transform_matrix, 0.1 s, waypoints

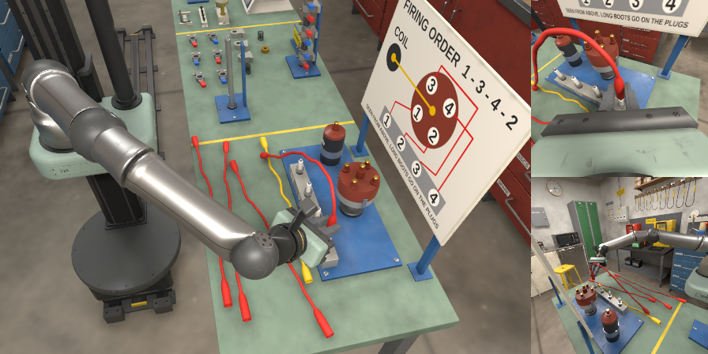R 539 571 136, -44 76 -48, 86 50 0, 17. Base. Camera 978 342 832, -64 14 -76, 21 98 1
matrix: -0.243 0.864 -0.440 0.539 0.410 0.503 0.761 0.571 0.879 0.005 -0.476 0.136; gripper: 0.017
base: 0.000 0.000 0.000

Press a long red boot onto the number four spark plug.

matrix: -0.249 0.864 -0.438 0.539 0.413 0.504 0.759 0.571 0.876 0.008 -0.482 0.134; gripper: 0.000
base: -0.001 0.000 0.000
